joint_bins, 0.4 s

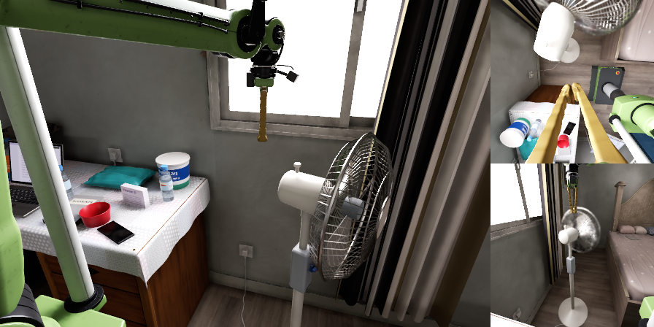R joints -61 10 96 -1 90 46, 364 561 1226, -1 0 -100, 27 -96 0, 0. Torso joints 219. Camera 528 -174 1475, -26 88 -41, 96 28 -1

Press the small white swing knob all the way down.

134 161 131 128 128 101 0 128
